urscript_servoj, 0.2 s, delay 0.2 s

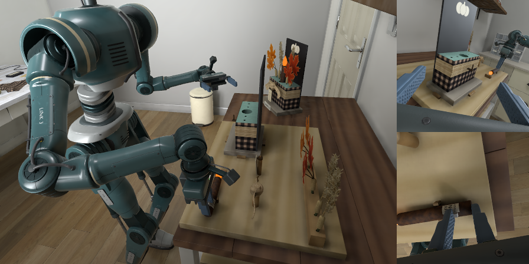R joints 27 48 -28 98 -121 91 26, 458 -312 55, 9 15 -99, 0 -99 -15, 28. L joints -18 19 23 112 110 -68 101, 388 244 164, 58 -82 1, -82 -58 -1, 110. Torso joints 450. Base. Camera 594 -761 545, -27 82 -50, 96 27 -7
servoj([0.4661, 0.8380, -0.4884, 1.7107, -2.1040, 1.5952, 0.4493]) # right
rq_move(191) # right
servoj([-0.3071, 0.3327, 0.4028, 1.9527, 1.9261, -1.1875, 1.7663]) # left
rq_move(0) # left
set_torso([0.450])
set_base([0.000, 0.000, 0.0000])

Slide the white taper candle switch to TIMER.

servoj([0.4661, 0.8374, -0.4900, 1.7086, -2.1049, 1.5942, 0.4491]) # right
rq_move(173) # right
